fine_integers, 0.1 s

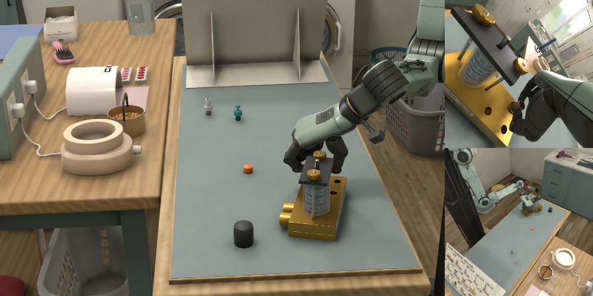R 474 176 63, -6 -24 -97, 90 -43 5, 10, tips 22 35 129, 24 73 131, 8 54 76, -14 51 68. Base. Camera 1059 1447 808, -26 -86 -44, -95 31 -3
47448,17645,6345,24994,15747,-2745,963,2232,3508,12871,2390,7313,13093,843,5449,7581,-1425,5129,6769,0,0,0

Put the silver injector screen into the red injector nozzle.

47448,17641,6324,24991,15743,-2744,1604,2232,2908,12871,2290,7813,13093,843,5449,7681,-1425,5129,6870,3,0,0
